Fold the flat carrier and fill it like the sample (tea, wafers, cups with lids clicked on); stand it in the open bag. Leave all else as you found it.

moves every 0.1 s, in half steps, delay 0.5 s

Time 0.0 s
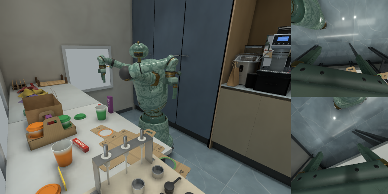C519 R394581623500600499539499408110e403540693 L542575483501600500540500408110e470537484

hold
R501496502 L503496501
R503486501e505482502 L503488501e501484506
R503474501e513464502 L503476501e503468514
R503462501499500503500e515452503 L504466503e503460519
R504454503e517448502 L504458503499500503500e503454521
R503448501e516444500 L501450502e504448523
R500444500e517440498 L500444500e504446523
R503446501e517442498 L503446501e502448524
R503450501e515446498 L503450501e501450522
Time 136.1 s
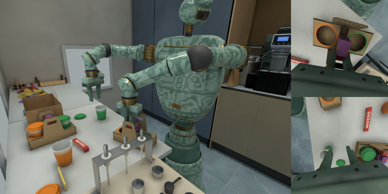C519 R432566442500600500450500414043e433503513 L484590401501600500588500452020e546507382

hold
hold
hold
hold
hold
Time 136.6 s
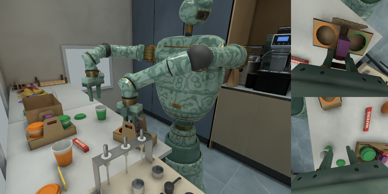C519 R432566442500600500450500414043e433503513 L484590401501600500588500452035e547507382

R499506489 L501488502
R495516478500502500503 L503476501
R489532456500504500500 L502456499
R487548434500506500506 L502444499
R482560418498508501500 L502450499
R479566409498510501500 L502468499
R477568405499510503500 L502484499
R477568405499510503500
R479562413498508501500
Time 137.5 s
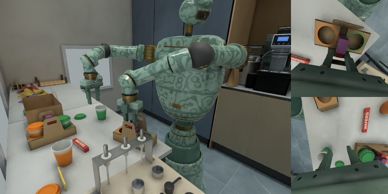C519 R430570437501600500448501414046e432504508 L484585401500600500588500452035e547503382

R483554425498506501500
R489536447496504502500
R493522467497504504500 L501498502
R496510484
hold
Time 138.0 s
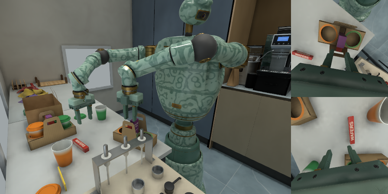C519 R424587413501600501441501419050e435513481 L484577400500600501588500452035e548498381

hold
R498498501500500500500
hold
hold
R503498501
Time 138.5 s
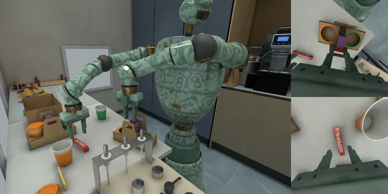C519 R421596400500600500438500422050e441520466 L484577400501600501588500452035e548498381

hold
hold
R494514506
R490532508
R490544508499502498500
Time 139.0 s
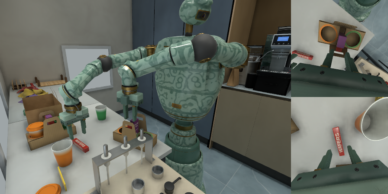C519 R421596400500600500438500422050e442520466 L484577400501600501588500452035e548498381

R494550506
R498546505
R501536502
R500518500
hold
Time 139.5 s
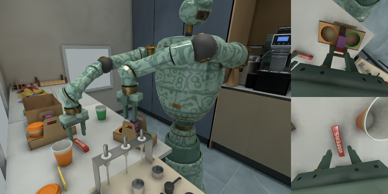C519 R420601401500600500438500422050e442522466 L484577401501600501588500452035e548498381

R501500502
R501498502500500500479
hold
R500498500
hold
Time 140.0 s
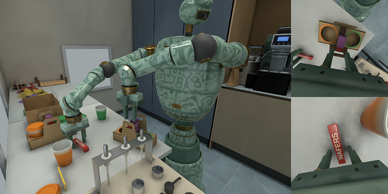C519 R419610401501600500437500422050e445529463 L484577400501600501588500452035e548498381

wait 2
R501500502500500500497
hold
R500498500500500500497
R502498499
R502498499500500500497
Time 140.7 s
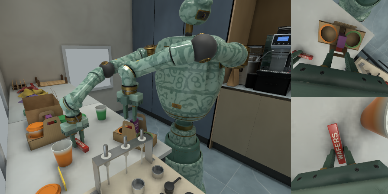C519 R419610402501600500437500422029e445529463 L484577400501600501588500452035e548498381

hold
hold
hold
hold
hold
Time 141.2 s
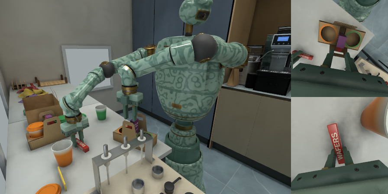C519 R419610402501600500437500422023e445529463 L484577400501600501588500452035e548498381

R501484502 L502490495504500507500
R501464502 L499478487509500516507
R502438499e481458515 L500458475516500530500
R508420498499498498500 L501438465522500540513
R537420493492496486500 L504418457530500550500
R570428486485494472500 L505404451533500555500
R603438480476492461500 L506408453528500551500
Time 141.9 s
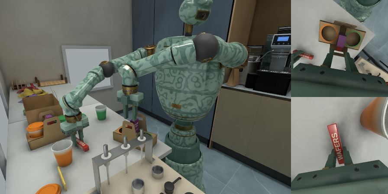C519 R419608402501600500437501422021e445528464 L484576400497600502588504452035e549498380

R625440474471490452500 L506420460522500540500
R632438475469488448500 L504444475517500527500e559516479
R629434477467488449500 L503466485511500517500
R621432479467490452500 L501484493505500509500
R607434482469492456500
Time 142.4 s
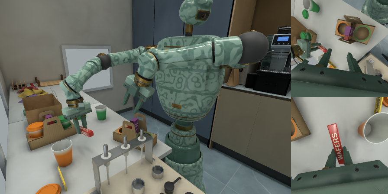C519 R429589399514599492440502420021e439518471 L485556389457587524576549458050e574498361

R577448487477494467500
R548466492486496478500
R525484495493498488500
hold
hold
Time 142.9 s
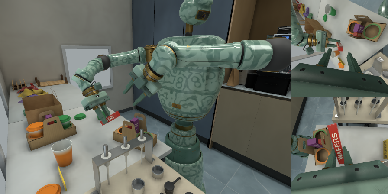C519 R463572393555578470450501414021e436520481 L486546383441574532565567464050e588502355

hold
hold
L496512502
L490526503503498501500
L482536510
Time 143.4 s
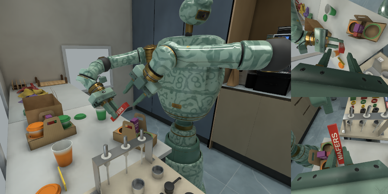C519 R471566392565567465452500412021e436523483 L486546383441574532565567464050e588502355

L477536513501500502500
L477532513
L482522510
L490512508
hold
hold
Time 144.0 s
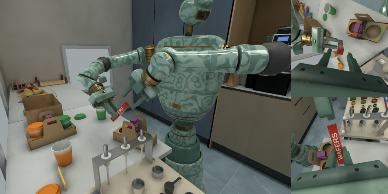C519 R472566392566567465452500412021e436524483 L484551384441574533565567466050e586505356

L501498502500500500481
hold
hold
hold
hold
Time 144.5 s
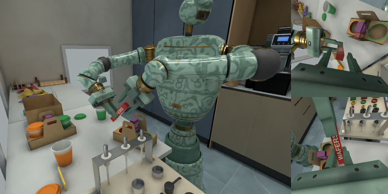C519 R471566392566567465452500412021e436524483 L479556386441574533565568465050e582509357

hold
L500500500500500500497
L500500500500500500496
hold
L503498501500500500497
hold
L501498502500500500497
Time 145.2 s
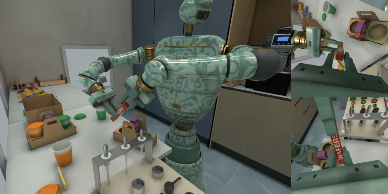C519 R471566392566567465452500412021e436524483 L479556386441574533565568465030e582509357

hold
hold
hold
hold
R501498502500500500522
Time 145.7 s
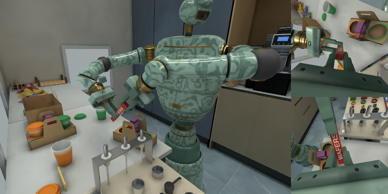C519 R471566392566567465452500412021e436524483 L480556386441574533565568466022e582509357

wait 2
L500500500500500500497
L500500500500500500496
L501500502500500500508
R496496502 L502492504
R488486507 L504480507498500496500
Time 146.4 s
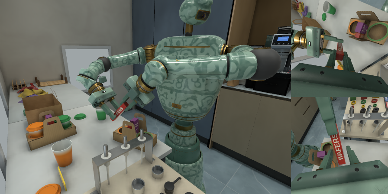C519 R471566392565567465452500412043e436523483 L480556386441574533565567466022e582509357

R474472515 L507460517492500490500
R457458526 L513440532487500480500
R445462544503500510500 L523444558480500463500
R438484569512500525500 L537472592469502444500
R433508590521498539500 L544504601461500434500
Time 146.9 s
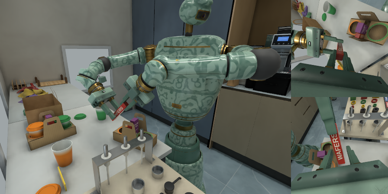C519 R471566392566567465452500412043e436523483 L480555386441574533566567466021e582508357

R429524603526498547500 L545524594462500436500
R429528608528500551500 L536530569471500452500
R428524609529500553500 L525528541484500470500
R428518606530500550500 L513520520492500486500
R434512596527500545500
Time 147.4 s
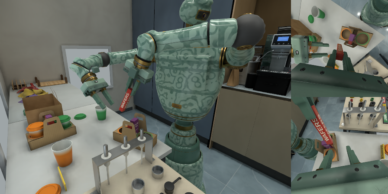C519 R458559404557576469452499412043e433517492 L485545402469593517582536456021e571487365

R447506577520498537500 L501502502
R465502552515498526500
R481500529509500516500
hold
R499500503
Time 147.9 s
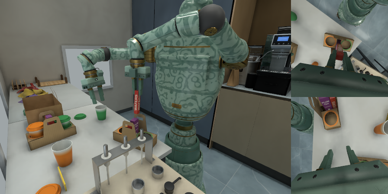C519 R438566432517598491452500412043e432509508 L491551415500600500588500453021e553477385

hold
hold
L500506500505500497500
L500514500511500494500
L500520500512500493500
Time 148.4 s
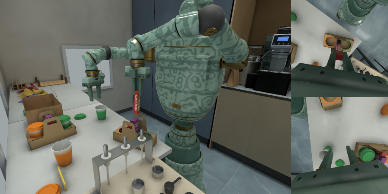C519 R432566442500600499452499412043e433508514 L491551415500600500588500453021e553477385

L501520502511502494500
L502516504
L503512505502500499500
L503506505
hold
hold
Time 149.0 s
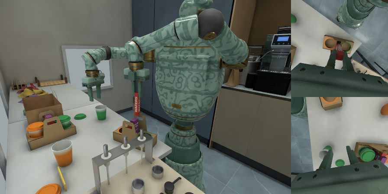C519 R432566442500600499452500412043e433508514 L491554415503600506588500452021e552481383

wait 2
L500508500
L500520500
L500534500
L500542500
L501552502
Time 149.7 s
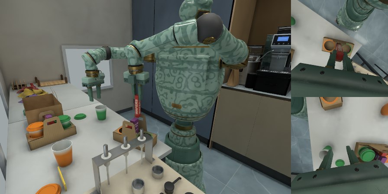C519 R432566442500600499452500412043e433508514 L492557416505599509588500452021e551483383

L500554500
L500548500
L500538500
L502528499
L501520502
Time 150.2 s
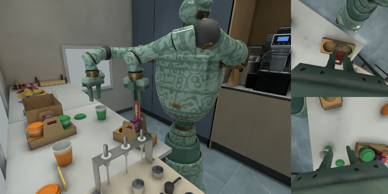C519 R432566442500600499452500412043e433508514 L491565416505599509588499452021e550487382

L500514500
L500512500
L503508501
hold
hold
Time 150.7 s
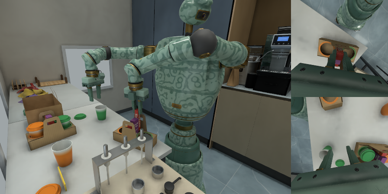C519 R432566442500600499452500412043e433508514 L491576416505599508588499452021e548495382

L500498500
L500500500
L500508500
L501520502e496506505
L501530502
L500534500
L500530500
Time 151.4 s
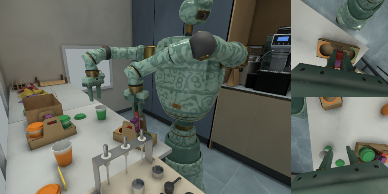C519 R432566442500600499452500412043e433508514 L491579416505600508588499452021e548496382

L500520500
L501514502
L501510502
hold
hold
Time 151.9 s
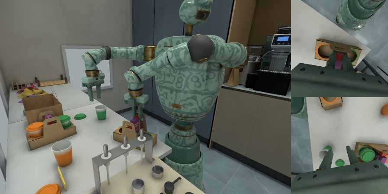C519 R432566442500600499452500412043e433508514 L491585416506600508588499452021e547500383

hold
L500502500500500500515
hold
L500498500
hold
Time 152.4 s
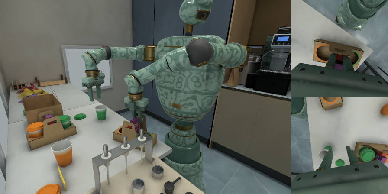C519 R432566442500600499452500412043e433508514 L491588416505600508588499452021e546502383

hold
hold
R501508513500490500509 L502482499
R501518531502476499535 L504462498
R502532561502454499500 L511436494
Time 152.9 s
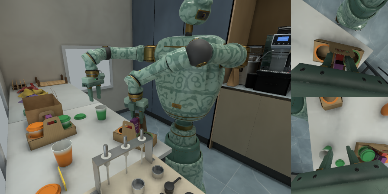C519 R432566442500600499452500412043e433508514 L491588416505600508588499452036e546502383

R501544584500436500522 L523416487
R502552595500428500500 L552416469498500501500
R503550592500430500500 L582430450496500502500
R503538567502446499500 L606458435496500502500
R503524542502466499500 L618484428496500500500
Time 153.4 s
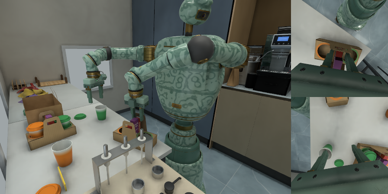C519 R432569446501600500464500407078e433509517 L492583415505600508588499452036e547499383

R502510520500484500500 L620498424496500500500
L619500425496500500500
L621500426496500500500
L620500427496500500500
L614500430496500500500
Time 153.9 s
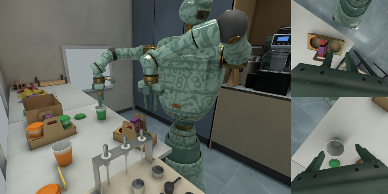C519 R432581468500600500520500402098e440511536 L511566404502600506588501452036e564483371

L603500438496500500500
L578502455
L549502473497500499500
L524500485
hold
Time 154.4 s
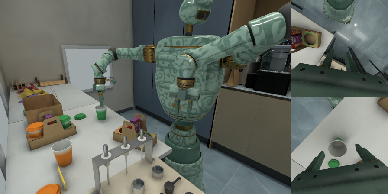C519 R432582469500600500524500403098e441510539 L542566385500600502588501452036e598480358

hold
hold
R492512507
R485526510
R485536510
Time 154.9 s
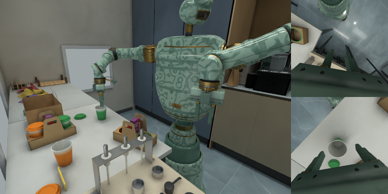C519 R432582469500600500524500403098e441510539 L557566376499600500588501452036e620483357

R489542506
R496540505
R499532503500500500500
R501516502
hold
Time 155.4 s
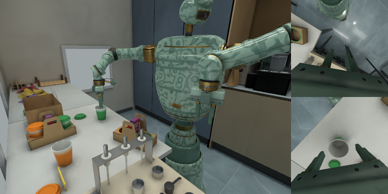C519 R430586471500600500524500403098e441511539 L557566376500600500588500452036e620483357

R500500500
R500500500500500500478
hold
hold
hold
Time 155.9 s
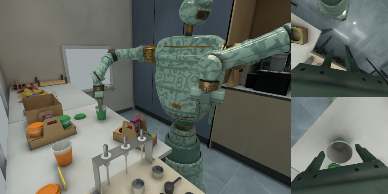C519 R429594471500600500524500403098e441512537 L557566376500600500588500452036e620483357

hold
hold
R500498500500500500497
R500498500500500500496
hold
R500500500500500500497
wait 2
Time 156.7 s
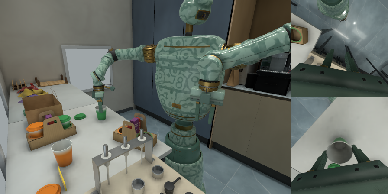C519 R429594471500600500524500403076e441512537 L557566376500600500588500452036e620483357

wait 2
R501484502
R502466499500500500497
R504440495500496500496
R507418492500492500509
R517398481500484500497
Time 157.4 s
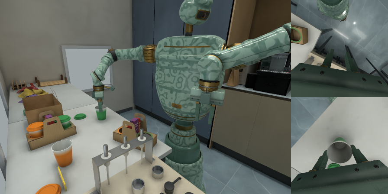C519 R429594471500600500524500403069e440512537 L557566376500600500588500452036e620483357

R527386471499474498500
R533382465501466497500
R540388460502460499496
R559418442502442499509e470482437
R580450421499422498497e466480414
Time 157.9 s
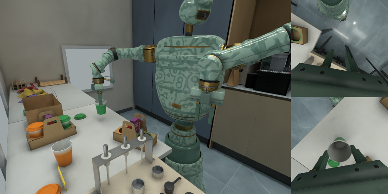C519 R430579470500600500528500404068e442510539 L557566376500600500588500452036e620483357

R590478411499412498496
R595494411501410497509
R597500410499408498497
R598500409499406498500
R597500407499408498509
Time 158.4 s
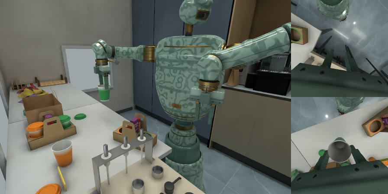C519 R442553458500600500565500424066e438507532 L557566377500600500588500452036e620483357

R597500407498408496500
R600502408498408496497
R598502409498408496496
R597502410498408496509e557534375 L501500502
R592508415497412499500e565542386
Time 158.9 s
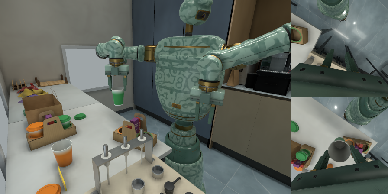C519 R467551434500600501600501498065e432505499 L557566376500600500588500452036e620483357

R569538439497436499500e555556422
R541570466497466499500e535576465
R516590487499486498500
R505592497499496498500
R503574501
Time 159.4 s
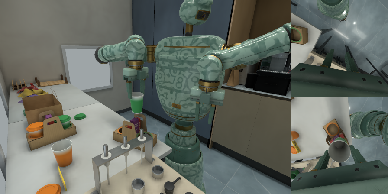C519 R492552410500600501567499574064e442509464 L557566376500600500588500452036e620483357

R502546504
R501522502
hold
hold
R501500502
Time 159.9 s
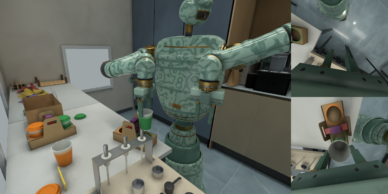C519 R500571403500600501548499588064e451527454 L557566376500600500588500452036e620483357

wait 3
R498506501
R496512502500502500500
R496516502
R498516501498502501500
R500510500498502501500
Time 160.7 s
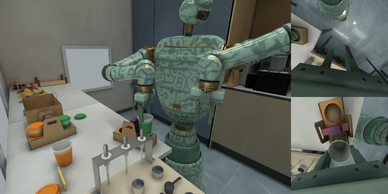C519 R500575403500600500548499588064e452532455 L557566376500600500588500452036e620483357

R500504500
R501510502
R501520502e507522505
R500526500e508528507
R500526500
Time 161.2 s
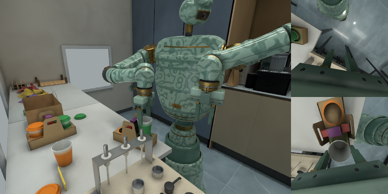C519 R499579403500600500549500587064e452534456 L557566376500600500588500452036e620483357

R501516502
R501504502
hold
hold
R500514500
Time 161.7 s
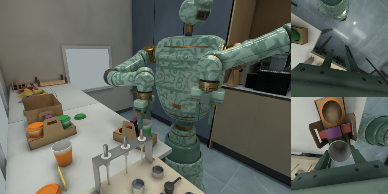C519 R499584403500600500550500587064e453539457 L557566376500600500588500452036e620483357

R500530500
R501536502
R501532502
R501524502
R501516502500500500509
R498512501
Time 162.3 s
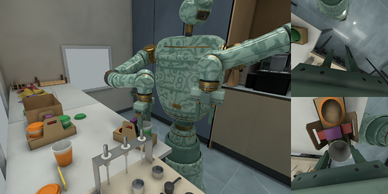C519 R499586403500600500550500587064e454541458 L557566376500600500588500452036e620483357

R497508499
R497504499500500500509
R500504500
hold
hold
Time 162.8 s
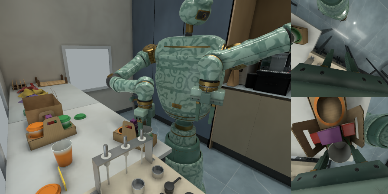C519 R500593403500600500550500587065e455546460 L557566377500600500588500452036e620483357

hold
R500500500500500500517
hold
hold
hold
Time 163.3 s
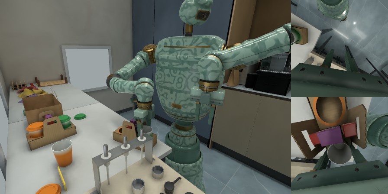C519 R499594403500600500550500587066e456546460 L557566376500600500588500452036e620483357

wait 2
R502482499
R503462501500502500500
R494432506500512500500
R482408512501522502500e468432495
R469390522501534502500
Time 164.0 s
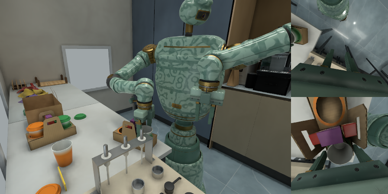C519 R499594403501600500550500587082e456546460 L557566376500600500588500452036e620483357

R457380530500544500505
R445380537500554500500
R437388544502562499500
R425404551502574499500e457408574
R414422559503586501505e463424589
